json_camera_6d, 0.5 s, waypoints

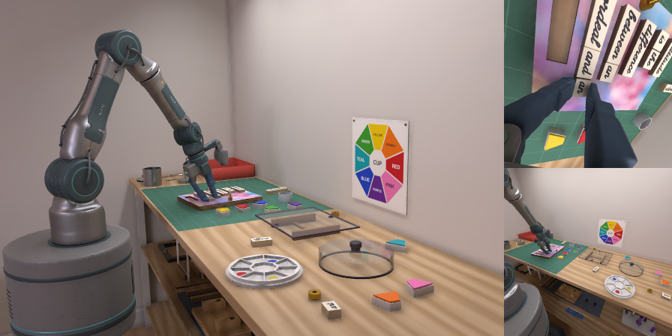R -143 100 1712, 33 89 33, 80 -45 41, 23. Base. Camera 414, -3 -99 -16
{"arm": {"position": [-0.143, 0.100, 1.712], "rotation": [-0.506, -0.127, 0.853, 0.797, -0.446, 0.406], "gripper": 0.023}, "base": [0.000, 0.000, 0.000]}

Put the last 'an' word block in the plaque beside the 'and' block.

{"arm": {"position": [-0.143, 0.100, 1.712], "rotation": [-0.506, -0.125, 0.854, 0.798, -0.443, 0.408], "gripper": 0.038}, "base": [0.000, 0.000, 0.000]}
